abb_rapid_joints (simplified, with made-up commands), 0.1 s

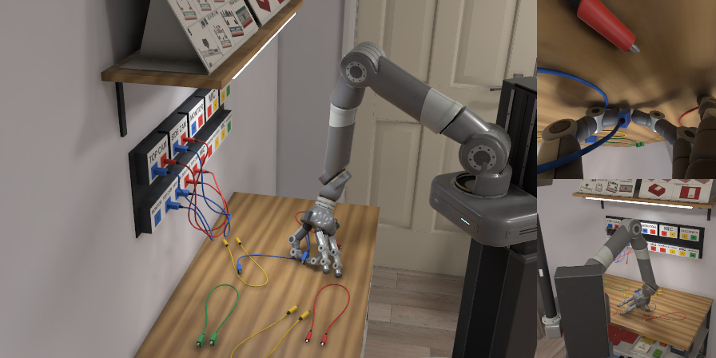R joints 45 56 -11 117 -78 -51 -52, 438 -277 789, 49 29 -82, -35 93 12, 14, tips 0 -20 157, 30 115 164, 0 18 160, -30 115 164. Torso joints 826. Base. Camera 1164 1232 1852, -34 -84 -42, -93 37 1
MoveAbsJ [45.4,56.0,-11.1,117.1,-78.2,-50.7,-52.1], v10, fine, tool0;
g_MoveTo 14.2;
Set_thumb [0.0,-20.0,157.4];
Set_index [30.3,115.3,164.2];
Set_middle [0.0,17.5,159.7];
Set_ring [-30.3,115.5,164.3];
Set_torso [826.2];
Set_base [0.0,0.0,0.0];

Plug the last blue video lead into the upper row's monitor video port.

MoveAbsJ [45.7,55.9,-10.7,118.4,-74.6,-50.2,-57.3], v60, fine, tool0;
g_MoveTo 19.9;
Set_thumb [0.0,-23.3,158.3];
Set_index [30.3,124.8,156.7];
Set_middle [0.0,20.0,160.4];
Set_ring [-30.3,124.4,157.3];
Set_base [0.1,0.0,0.0];
